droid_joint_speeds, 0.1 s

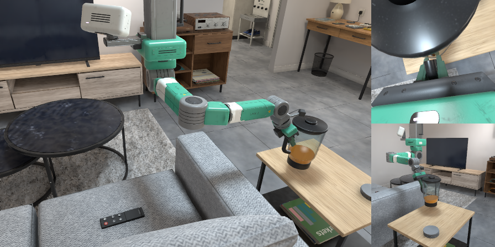R joints -84 90 -92 96 87 -55 5, -461 410 698, -54 5 -84, 9 100 0, 18. Torso joints 65. Base. Camera 394 1144 1363, -36 -78 -50, -92 40 4

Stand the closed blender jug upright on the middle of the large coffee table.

[0.38, 0.05, 0.12, 0.38, 0.02, -0.08, 0.08, 1.00, 0.000, 0.000, 0.000, 0.00]
